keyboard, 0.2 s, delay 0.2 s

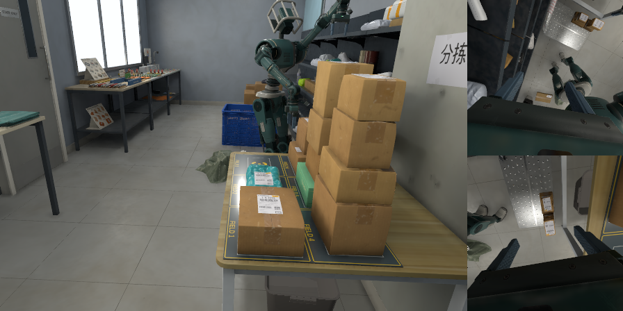R 370 445 1851, 1 100 0, 7 0 -100, 110. L 724 -105 2267, -1 100 3, -99 0 -13, 84. Base. Camera 1307, 1 34 94, 100 -3 0

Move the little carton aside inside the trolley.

B 21 11 -1.5
